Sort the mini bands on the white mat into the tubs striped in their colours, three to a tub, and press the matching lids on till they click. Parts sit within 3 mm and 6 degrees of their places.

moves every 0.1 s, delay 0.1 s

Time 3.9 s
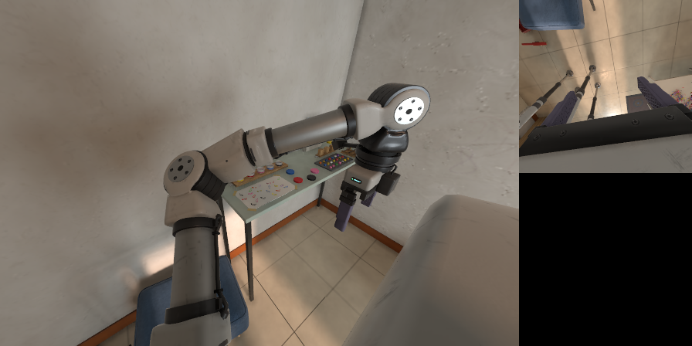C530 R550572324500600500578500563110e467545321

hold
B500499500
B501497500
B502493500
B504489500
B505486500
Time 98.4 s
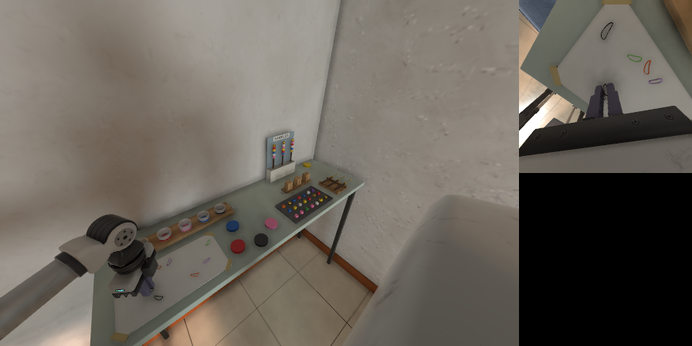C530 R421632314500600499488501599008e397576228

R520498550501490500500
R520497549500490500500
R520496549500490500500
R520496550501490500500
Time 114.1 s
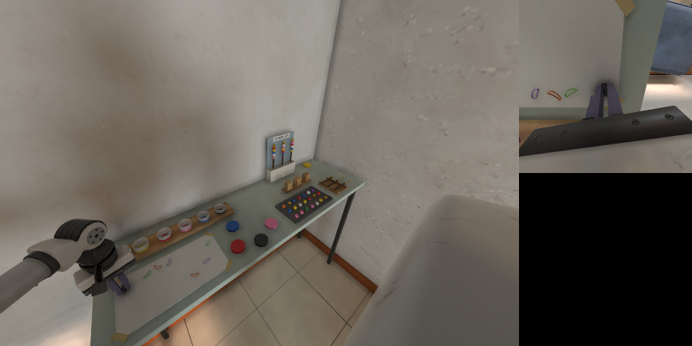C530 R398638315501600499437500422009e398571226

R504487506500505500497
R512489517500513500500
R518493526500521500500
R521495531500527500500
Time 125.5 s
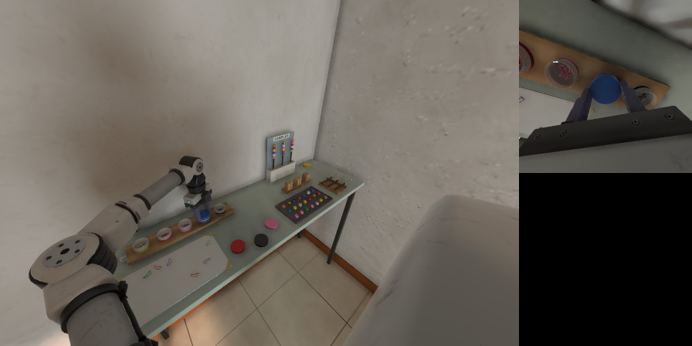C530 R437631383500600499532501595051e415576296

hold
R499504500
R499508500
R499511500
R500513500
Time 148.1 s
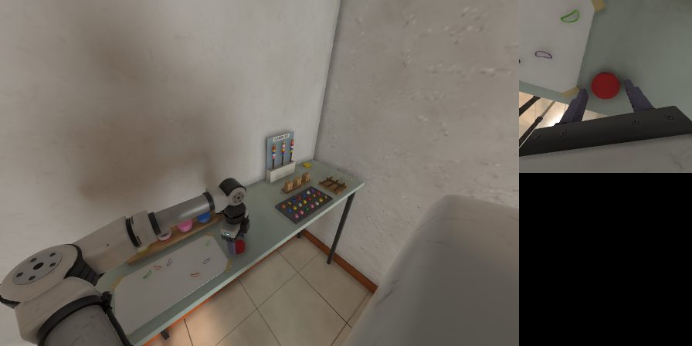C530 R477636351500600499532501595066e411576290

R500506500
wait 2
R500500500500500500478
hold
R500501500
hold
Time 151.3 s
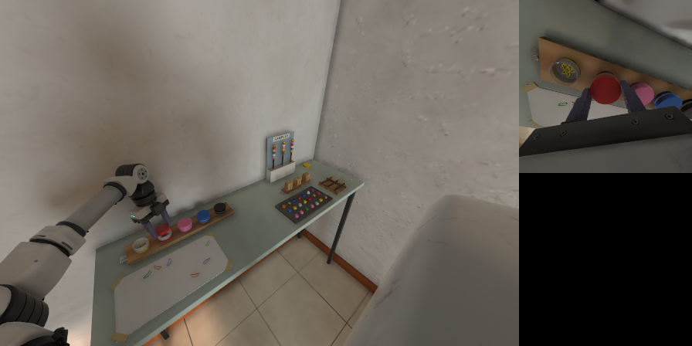C530 R407628360513599494532501595052e402578274

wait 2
R500504500
R500508500500500499500
R502507499
R503502499
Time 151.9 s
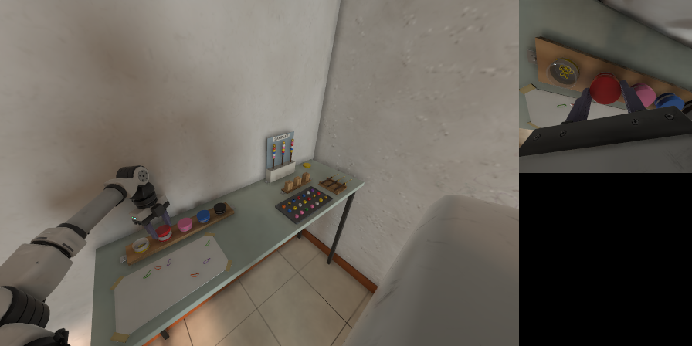C530 R407630360514599494532501595052e402579274

R502500499500500501500
R501501500501500502500
R500502500502500504500
R500502500502500507500
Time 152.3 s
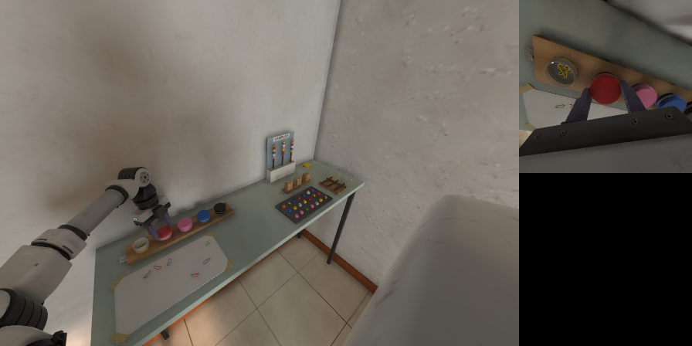C530 R408630360512599495532501595052e402579273

R500502500503500508500
R500504500503500508500
hold
hold
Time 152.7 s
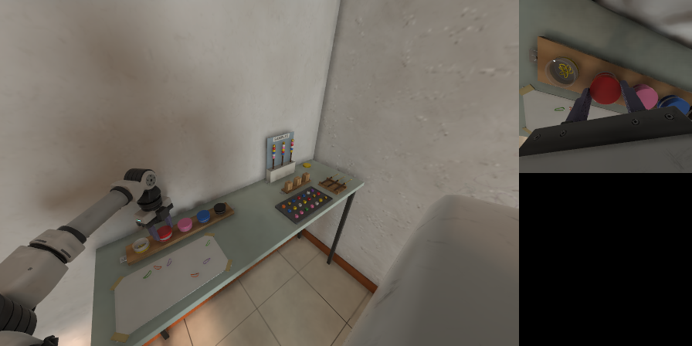C530 R408630360501600499532500595052e401577271

hold
R499501500
R499498500
R498495500498500497500
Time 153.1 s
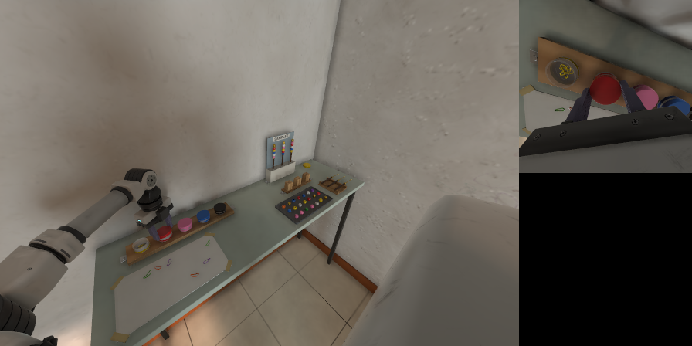C530 R407630360501600499532501595052e401577271

R498493501497500492500
R498494501497500491500
R499497500497500492500
R500498500
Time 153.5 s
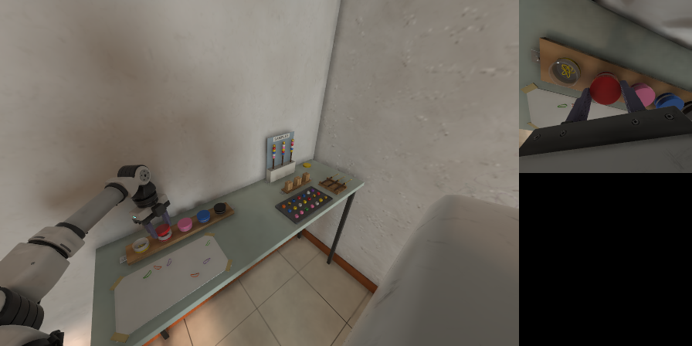C530 R407628360511599495532501595052e402577273

R501500500500500498500
R500500500
hold
hold
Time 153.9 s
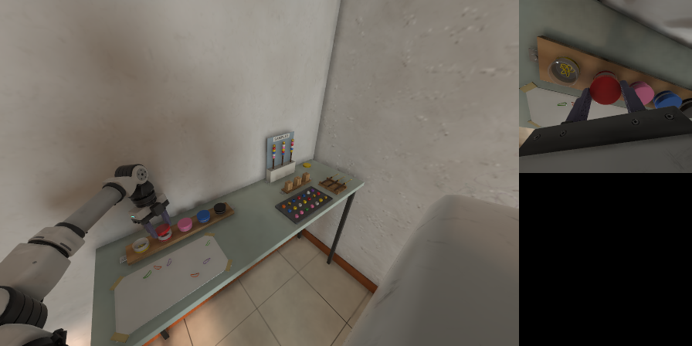C530 R407628360514599495532500595052e402578273

hold
R500500500501500503500
R500501501501500506500
R500504500
R500507500
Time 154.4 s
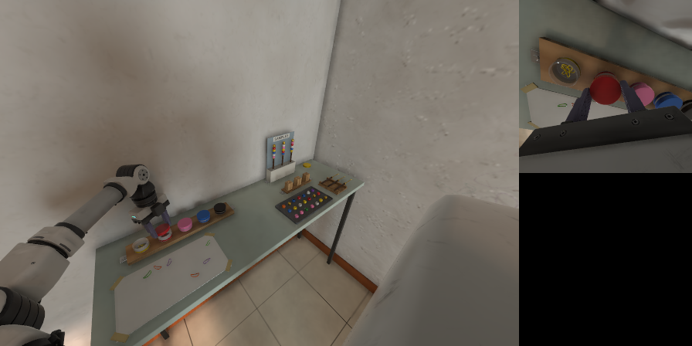C530 R407628360510599496532501595052e402577273

R501506499
R503502499
R503501500501500501500
R502501500501500502500
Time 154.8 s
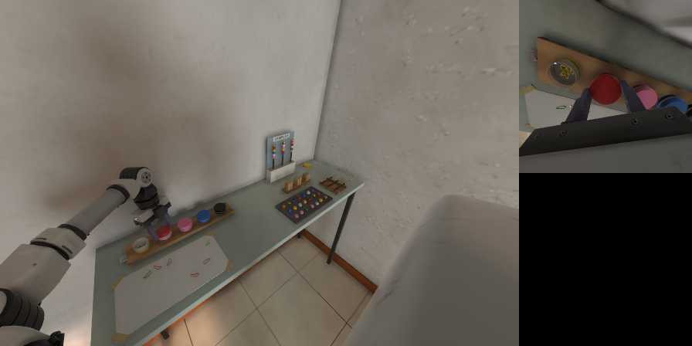C530 R407630360509600496532501595052e402578272

R500502500502500504500
R499502500502500507500
R499502500503500508500
R500503500503500507500
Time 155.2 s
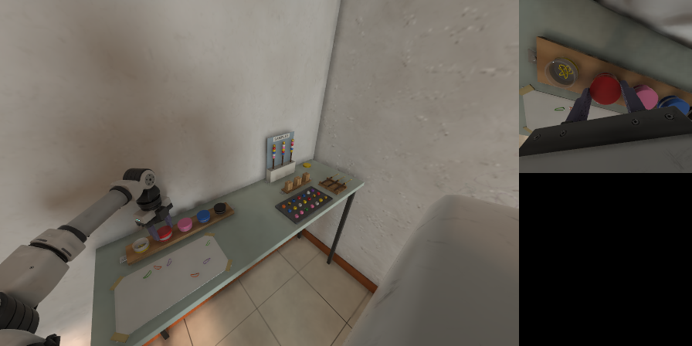C530 R408631360503600498532501595052e401577271

R500502500502500504500
hold
hold
R500504500
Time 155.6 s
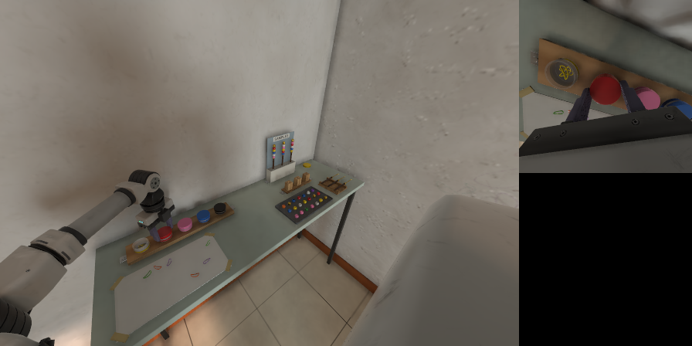C530 R407631360496600501532500595052e401576270

R500508500
R500510500
R500513500499500500500
hold
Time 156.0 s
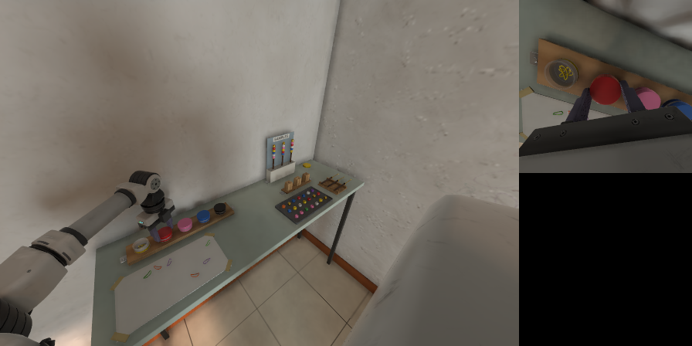C530 R407632360495600501532500595052e401577270

hold
R500507500
R500502500500500500510
R500501500500500500508
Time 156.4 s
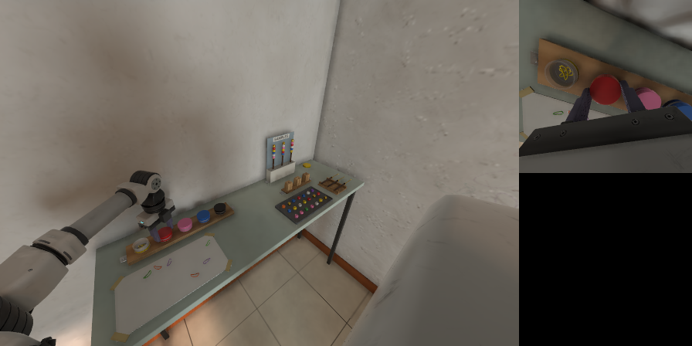C530 R407632360495600501532501595052e401576270

hold
R500501500
R500500500
hold
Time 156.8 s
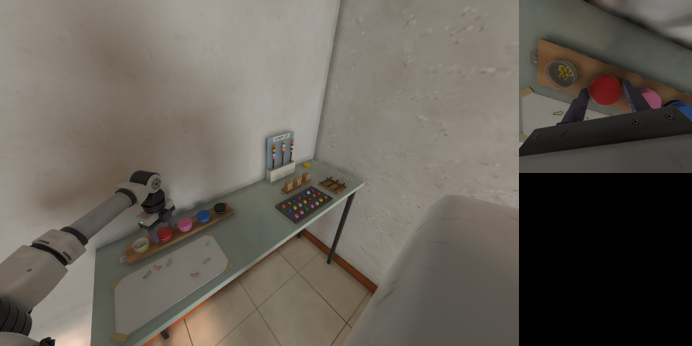C530 R407632360495600501532501595060e401576270

hold
hold
R500497500
R500494500
R500488500
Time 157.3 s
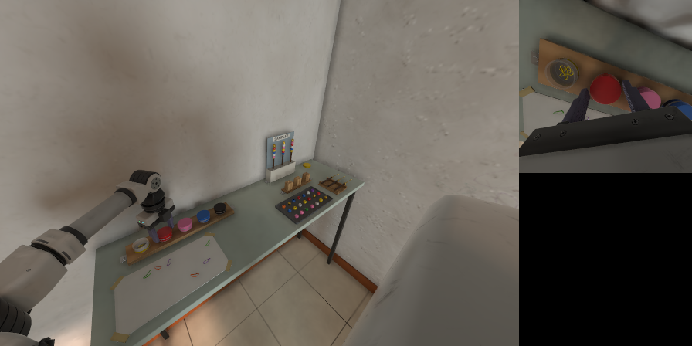C530 R407631360495600501532501595060e401576270

R501484498
R509482489500500499500e498495492
R516482479
R521481472499500499500
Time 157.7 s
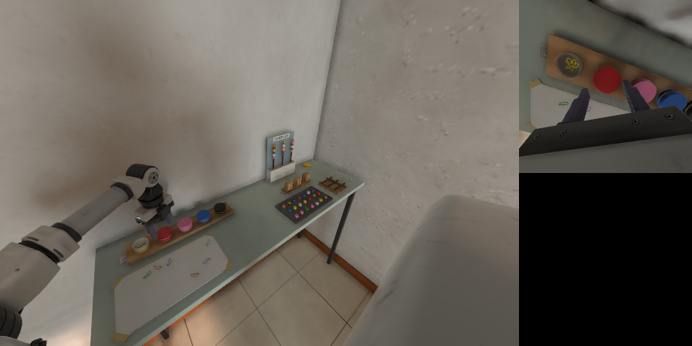C530 R410624357496600501532501595060e401573268

R524481468499500498500
R526482467499500498500
R526482467499500498500
R525483468499500498500
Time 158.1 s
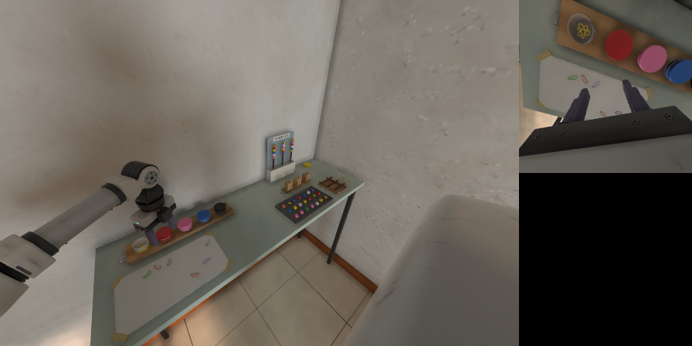C530 R420616344497600500532501595060e399569259

R523485469499500498500
R519488475
R514490482499500498500e501490488
R508495490e501491492
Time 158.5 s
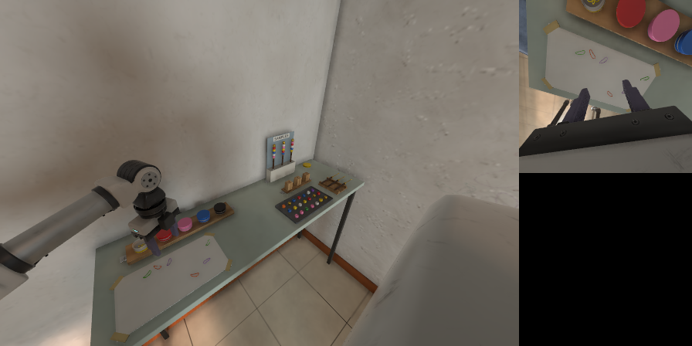C530 R429610332499600500532500595060e398566250

hold
hold
hold
hold
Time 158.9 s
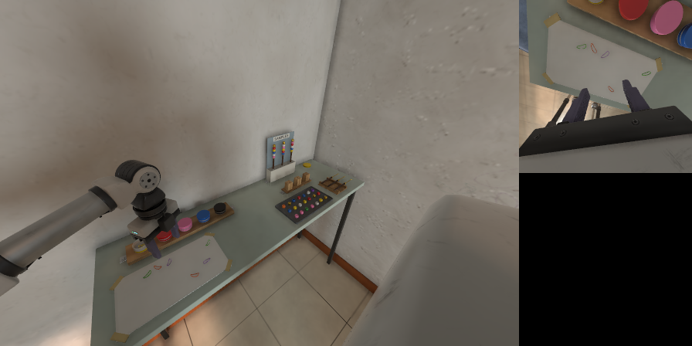C530 R430609330500600499532501595060e398564248

hold
B501498499
B502495498
B504490497
B506486496
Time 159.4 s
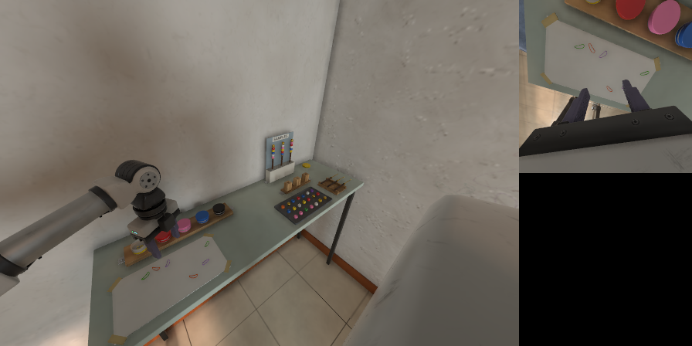C530 R430609330500600499532501595060e398564247

B507482495
B509478494
B510474493
B512471492
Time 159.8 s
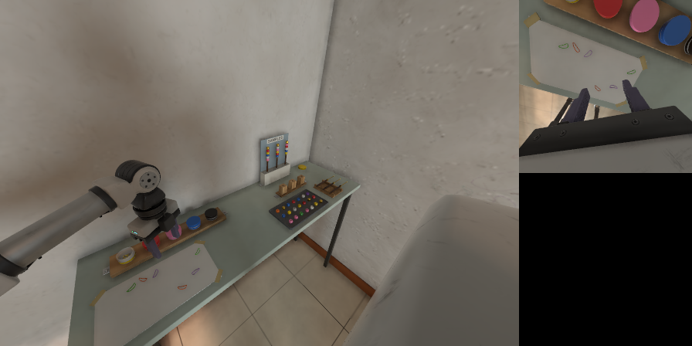C530 R430609331500600499532501595060e398564246

B513468491
B514466490
B514463489
B515461488
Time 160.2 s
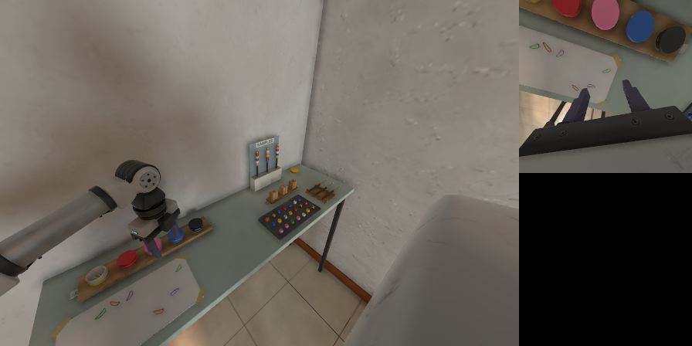C530 R430609330500600499532501595060e397564246

B516458488
B517457488
B518456487
B518455487
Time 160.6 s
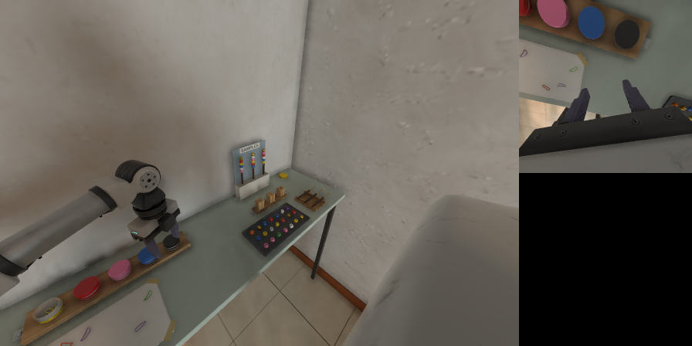C530 R430609330500600499532501595060e397564245

B518454487
B518454487
B518455486
B518456487
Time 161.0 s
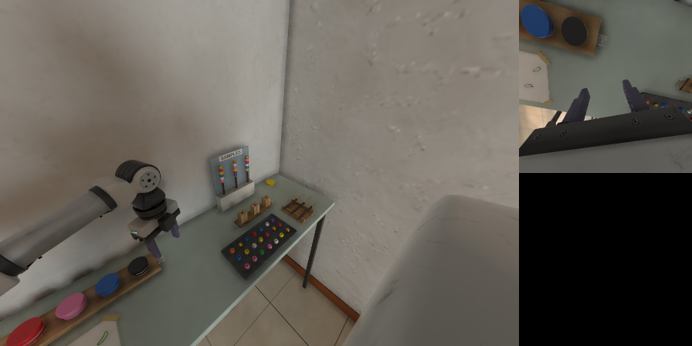C530 R430609330500600499532501595060e397564245

B517457487
B516458488
B516459488
R500499500 B515462489
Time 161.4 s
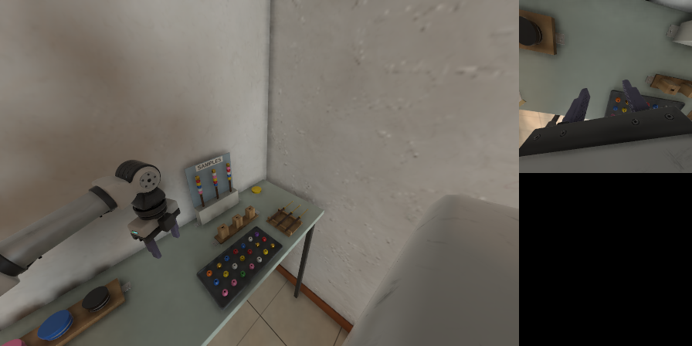C530 R430609330500600499532501595060e397564245

B514465490
B513467491
B512470491
B511473492
